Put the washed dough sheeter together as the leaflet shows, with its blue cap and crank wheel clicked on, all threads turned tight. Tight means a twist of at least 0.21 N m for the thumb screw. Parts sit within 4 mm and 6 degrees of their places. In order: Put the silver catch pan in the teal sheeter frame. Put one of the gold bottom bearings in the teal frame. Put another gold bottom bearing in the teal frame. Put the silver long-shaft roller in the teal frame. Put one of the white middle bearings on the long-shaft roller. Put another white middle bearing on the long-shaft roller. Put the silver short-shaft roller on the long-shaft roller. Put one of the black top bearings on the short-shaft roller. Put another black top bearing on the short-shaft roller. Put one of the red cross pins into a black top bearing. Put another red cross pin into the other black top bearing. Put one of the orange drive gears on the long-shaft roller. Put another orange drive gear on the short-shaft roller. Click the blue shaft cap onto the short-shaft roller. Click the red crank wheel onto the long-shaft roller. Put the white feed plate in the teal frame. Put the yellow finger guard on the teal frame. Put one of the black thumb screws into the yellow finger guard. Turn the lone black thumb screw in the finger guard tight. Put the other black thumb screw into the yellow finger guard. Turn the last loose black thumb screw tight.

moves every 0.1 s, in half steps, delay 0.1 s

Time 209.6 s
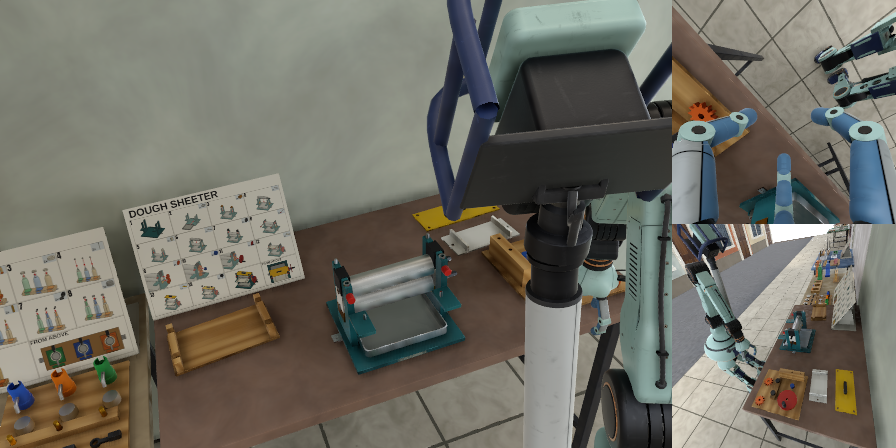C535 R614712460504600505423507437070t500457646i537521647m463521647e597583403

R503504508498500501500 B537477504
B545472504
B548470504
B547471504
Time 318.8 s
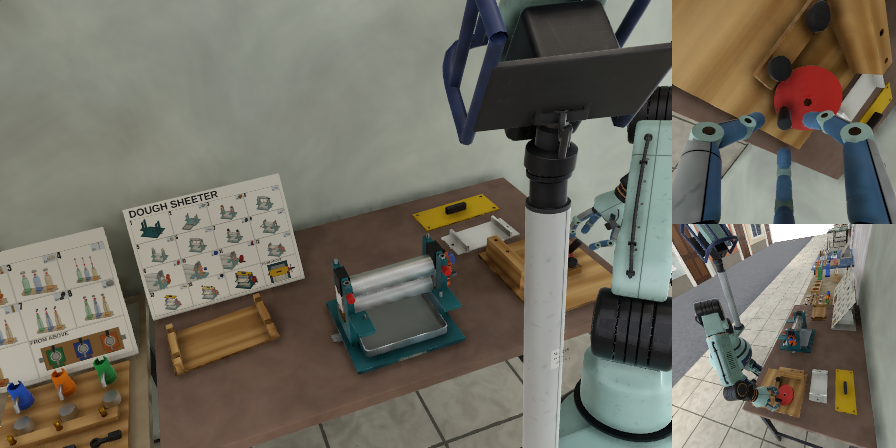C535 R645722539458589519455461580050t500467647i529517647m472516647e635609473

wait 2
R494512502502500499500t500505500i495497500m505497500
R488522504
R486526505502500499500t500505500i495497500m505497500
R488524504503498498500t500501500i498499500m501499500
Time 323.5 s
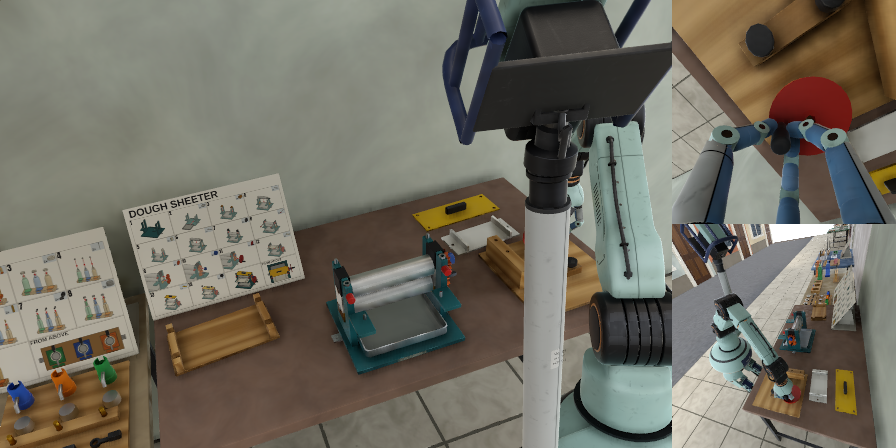C535 R632724550500600500425500566011t500483646i509506645m499511642e616612480

hold
Rt501533478i469480470m514468479
R500500500t501534477
R498504501492496503500t501534477i470480471m513467479
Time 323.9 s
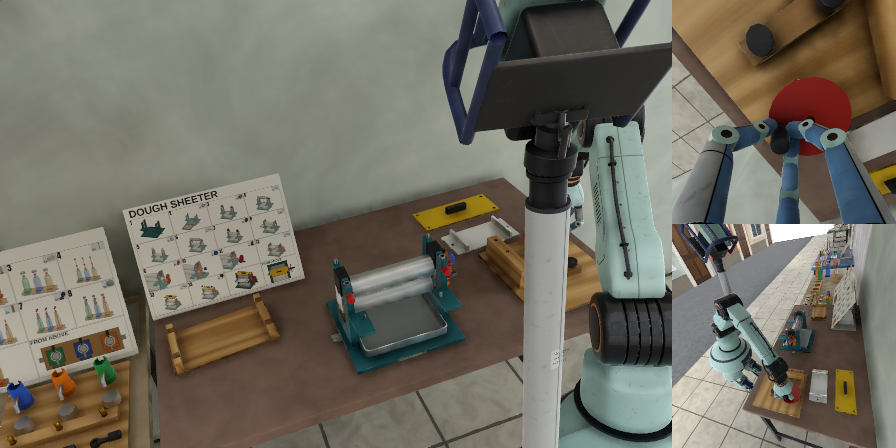C535 R632724550500600500425500566010t500482646i509506645m499511642e616612480

R497508500485492506500t501534477m512466479
R497510502483490507500t501534477
R497510502483490507500t501534477i471480472m511465480
R498510501487492507500t502535476i471481472m510465480
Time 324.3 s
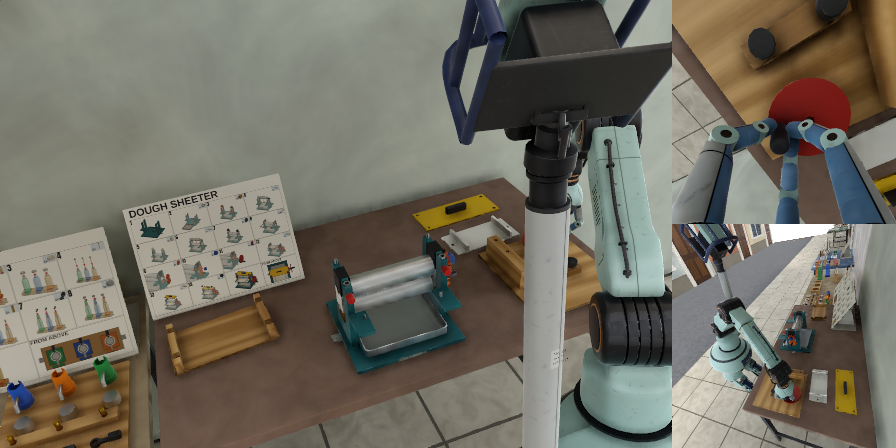C535 R631725550497600491422503563010t500482646i509506645m498510642e617616484

R500510500492496503500t502535476
R500510500496498501500t502535476
R500510500t502535476m509465481
Rt502535476i472480473
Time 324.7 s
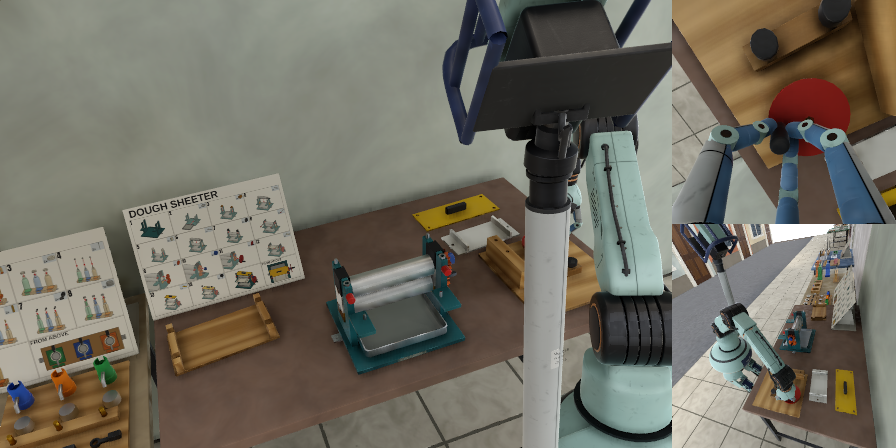C535 R631727550495599484419506559010t500482646i508506645m498510642e618621487

R499504498t502535476
R497504500t502535476
Rt502536476m508465482
Rt502536475
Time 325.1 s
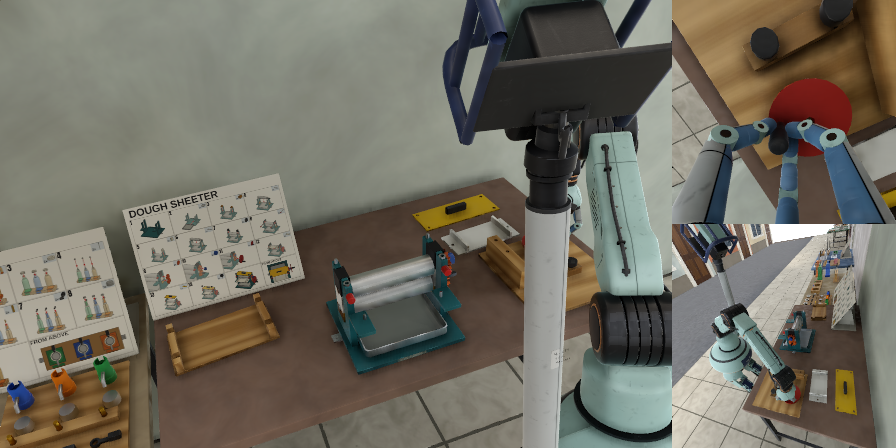C535 R631728550495599484419506559010t500481646i508505645m498510642e618622487

Rt502536475
Rt502536475i473480473
Rt502536475m507466483
Rt502536475
Rt502536475i473479473
Rt502529483i478484481m506473489
Rt501511495i492494495m502491497
Rt500499500i501501500m499501500
R499502498t500498500i503502500m498502500
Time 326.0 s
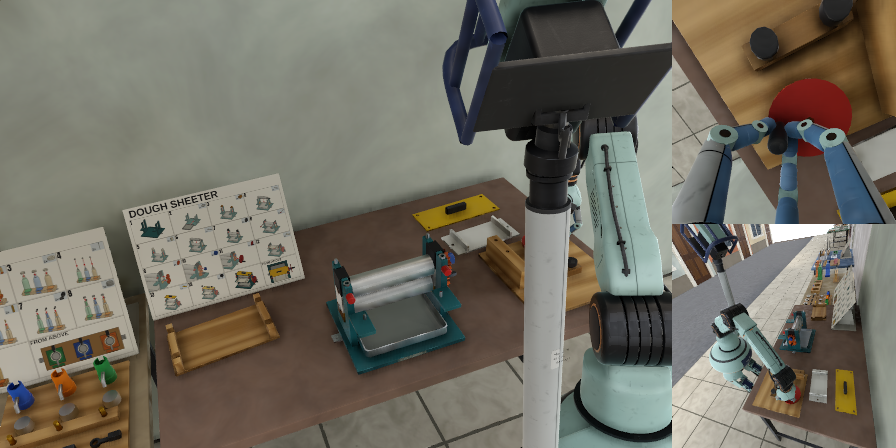C535 R631728550495599484419506559010t500480647i508505645m498510642e618622487

Rt500496500i504503500m496503501
R500500500t500490499i513508500m483506502
R500498500t500490499i512507501m481504503
Rt500498500m485502503
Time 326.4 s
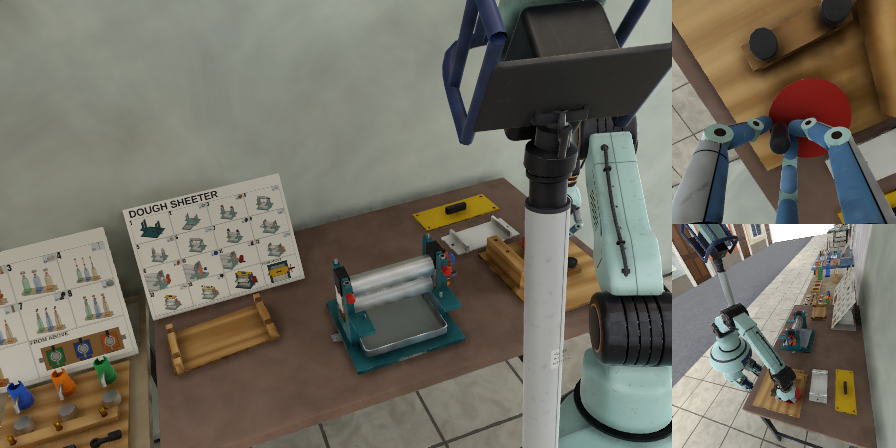C535 R631728550495599484419506559023t500474647i514509645m492513643e618622487

R500498500i505502501m493500502
Rm497499501
hold
hold
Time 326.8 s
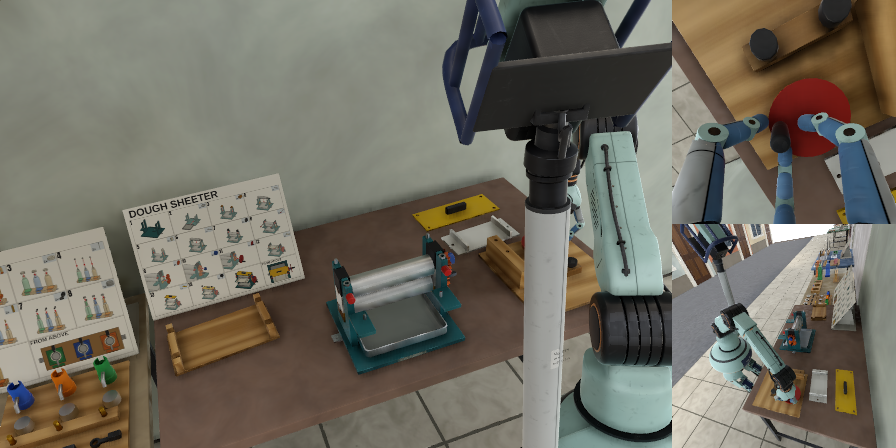C535 R631728550495599484419506559039t500472647i524513646m477514646e618621487

R500494500t500488500i511507500m489506500
R500486500t500476500i521513500m478512500
R500482500t500467500i529517500m470517500
R500484500
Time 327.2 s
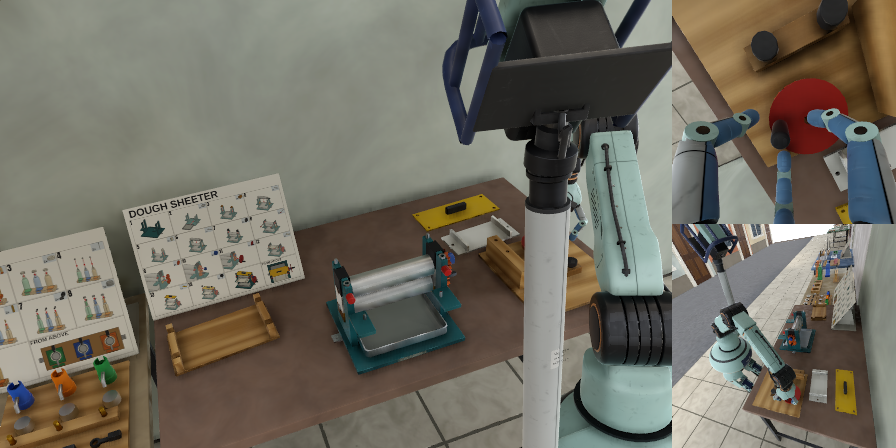C535 R631725550495599484419506559073t500454647i538522647m462522647e618621487

R500484500
R500484500
R500484500
R500484500
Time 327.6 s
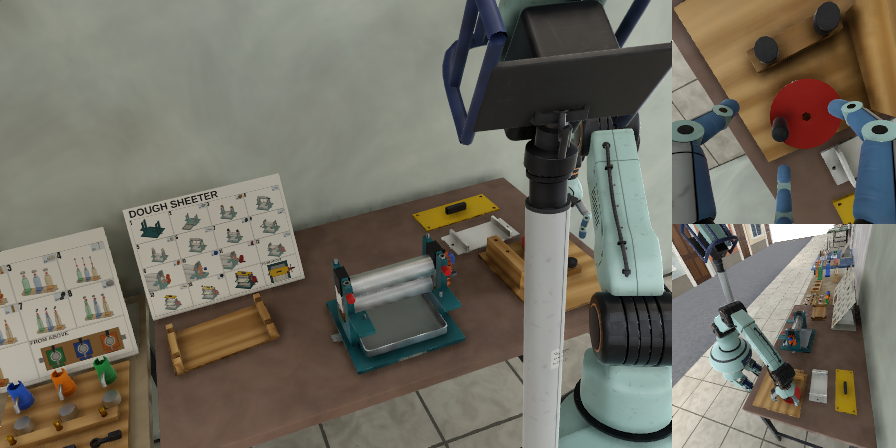C535 R631722550495599484419506559111t500436647i555531647m445532647e617619486

R497484500502502499500
R493486497503506498500
R488490497506510498500
R485494493508512497500
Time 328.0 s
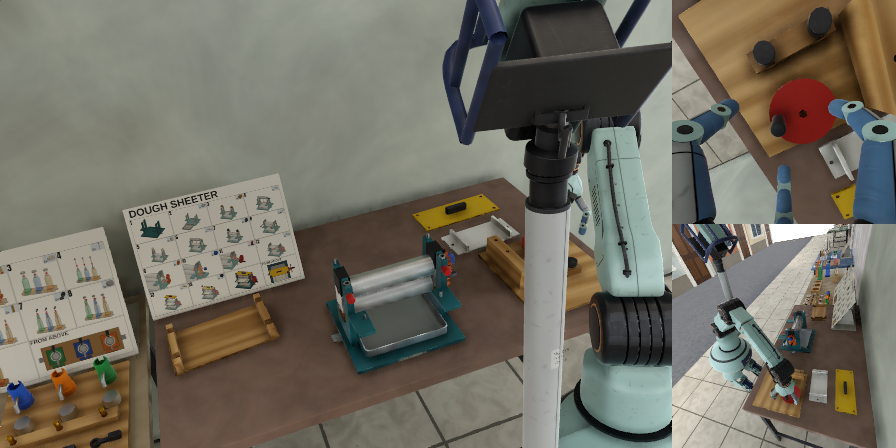C535 R630719550496599486421505562111t500436647i555532647m445532646e617616484

R483498493507512495500
R483500493507514495500
R483502493509514496500
R483500493509514496500
